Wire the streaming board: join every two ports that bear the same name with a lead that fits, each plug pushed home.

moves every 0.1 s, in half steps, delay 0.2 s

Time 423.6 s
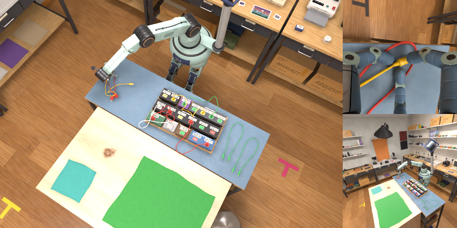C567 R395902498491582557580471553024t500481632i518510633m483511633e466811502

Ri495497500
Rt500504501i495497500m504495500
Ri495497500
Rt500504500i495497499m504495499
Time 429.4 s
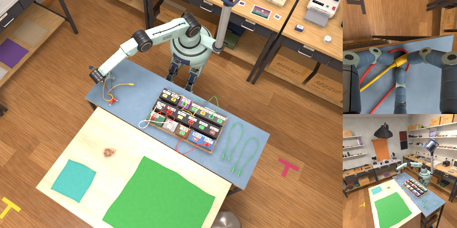C567 R393902495502582557588471539024t500480632i518511632m484511633e462822502

hold
R499510496t500495503
R498516491501504502500
R499524488503506500500t500503502i496497500m501496501
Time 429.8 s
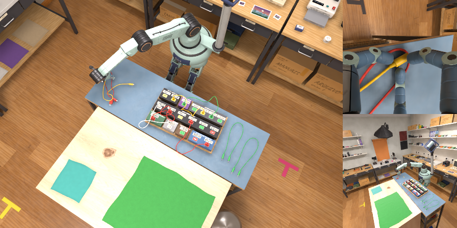C567 R393902495501582557588471539024t500480632i518511632m483510632e462822502

R497524490502504499500t500504501m502497501
Rt500504501m502496500
Rt500503501i496498500m502494500
Rt500502501i496498500m502493500
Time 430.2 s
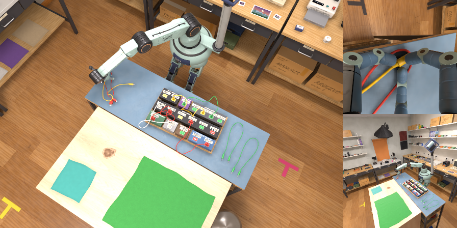C567 R393902494502582557589473536017t500486631i515508632m487513633e461825501

Rt500503501i500500501
Rt500503501m502493500
Rt500498501i500499500m502493500
Rt500499501i499498500m498495500
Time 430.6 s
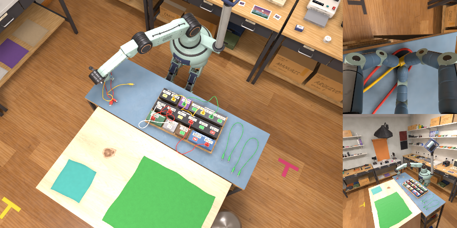C567 R393902493502582557589472536012t500490631i514509633m490511632e461825501

Rt500502499i495496497m503493496
R501516502
R501506502i494496497
R501496502t500503499m504492496
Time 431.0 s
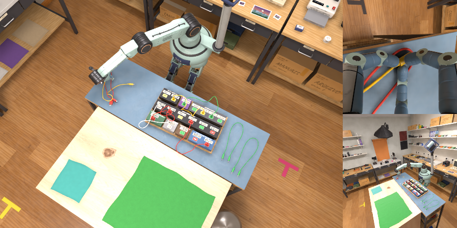C567 R393902493502582557589472536011t500490631i514508632m490511633e461826501

R501484502t500504498i495497498
R500474500t500505497i496498498m505492495
R500464500t500506497i496498498m506494496
R500464500i496498498m507494495
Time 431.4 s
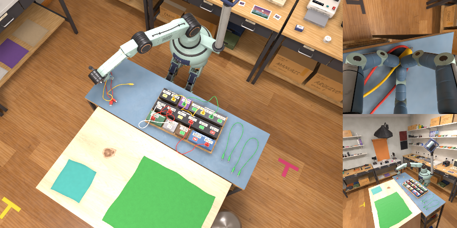C567 R393900493503582558589471536005t500490632i509505630m491507632e461824501

R500478500t500506496i496498497m507494494
Rt500507495i495497497m509493493
Rt500508495
Ri495497497m510492492
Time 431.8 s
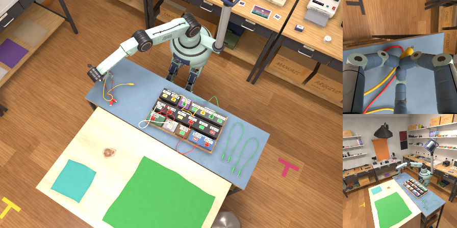C567 R393894493503582558589471536002t500491632i506504629m492507632e462821502

Rt500509494i494496495m511492491
R506482508
R515456519502502499500t500510493i492495494m512490489
R524428527503504500500
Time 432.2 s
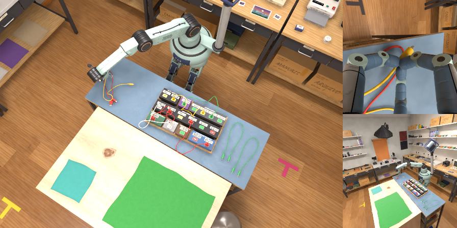C567 R393894494503582558589471536001t500492632i506504629m492507632e462821502

R527412532502502503500t500511492i491494493m513490488
R530404532502502509500m514489488
R533402530501502514500t500512491i490493492m515489487
R534398524498500520500t500513491i489493491m515488486
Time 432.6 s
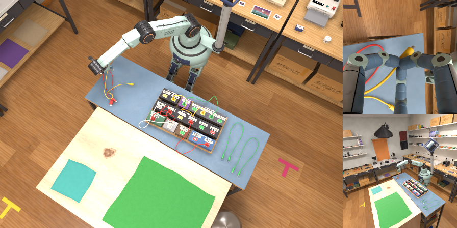C567 R398878500502581559590473535001t500492632i506504629m492507632e467806505

R532396518496496524500t500513490m516488485
R529396511495496527500t500514490i488492490m517488484
R527396502492494529500t500515489i487492489m518487483
R525396496489492531500t500515488i486491488m518487482
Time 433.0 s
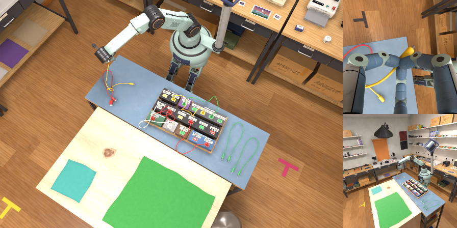C567 R404859504490581557592486536001t500492633i505504629m492507633e480783512

R521402491486492531500t500516488i486491487m519486481
R516404482485492532500t500516487i485490486m520486480
R513406477483492531500t500517486m520485479
R513408475482492532500i484489485m521485479
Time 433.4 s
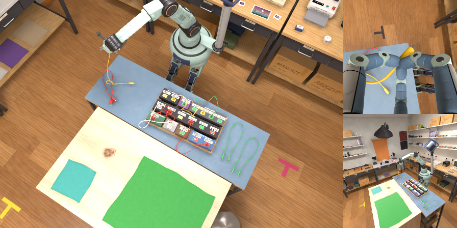C567 R409834503466581548590514541001t500493633i505504630m492508633e498767520

R512412473481490530500
R512412470481490530500m521485478
R510410467479490529500
R510412467479488529500
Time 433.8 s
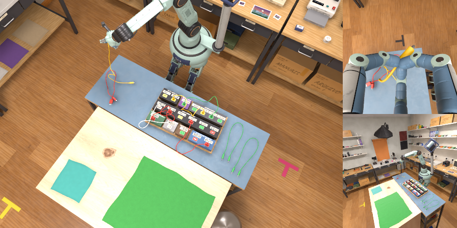C567 R412815497445576534581540543000t500493633i505504630m493507634e512758528

R511414466478488530500
R512416463477488528500
R510416461477488526500
R514420459477486526500
